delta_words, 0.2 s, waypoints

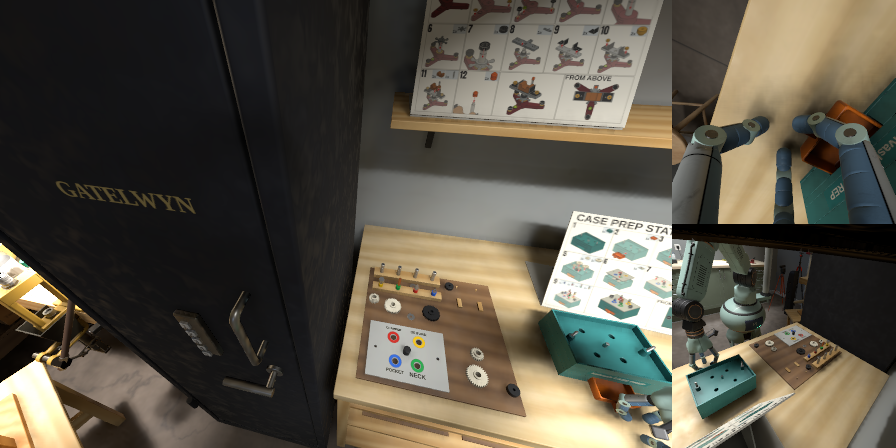R 664 685 135, 2 100 9, 24 -9 97, 34, tips 0 -27 146, 21 6 144, -23 13 147. Base. Camera 1567, 0 65 76, 100 0 0

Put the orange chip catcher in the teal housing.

R right 4 away 19 tipaway 0 open 3t500500500i503507503m499500500 B500500500
